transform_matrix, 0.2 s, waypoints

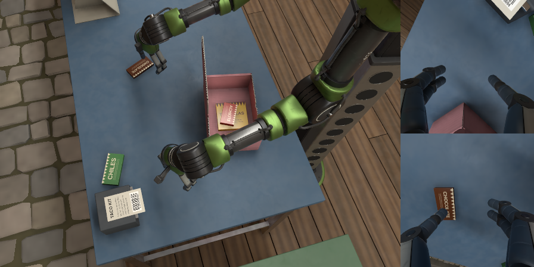R 577 -110 81, 0 0 -100, -71 70 0, 74, tips 0 -46 146, 12 45 146, -12 45 147. L 484 335 100, 4 5 -100, 72 -69 -1, 78, tips 0 48 146, 12 -47 147, -12 -47 147. Base. Camera 424 670 1105, -2 -43 -90, -100 3 0
right matrix: -0.704 -0.710 0.003 0.577 -0.710 0.704 0.002 -0.110 -0.004 -0.001 -1.000 0.081; gripper: 0.074; thumb: 0.000 -0.046 0.146; index: 0.012 0.045 0.146; middle: -0.012 0.045 0.147
left matrix: 0.691 0.722 0.035 0.484 0.720 -0.692 0.048 0.335 0.059 -0.008 -0.998 0.100; gripper: 0.078; thumb: 0.000 0.048 0.146; index: 0.012 -0.047 0.147; middle: -0.012 -0.047 0.147
base: 0.000 0.000 0.000

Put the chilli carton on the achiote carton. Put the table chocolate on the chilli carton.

right matrix: -0.705 -0.710 -0.002 0.583 -0.710 0.705 0.002 -0.109 0.000 0.002 -1.000 0.077; gripper: 0.075
left matrix: 0.692 0.722 0.030 0.492 0.720 -0.692 0.047 0.336 0.055 -0.011 -0.998 0.096; middle: -0.012 -0.048 0.147
base: 0.058 0.013 -0.078
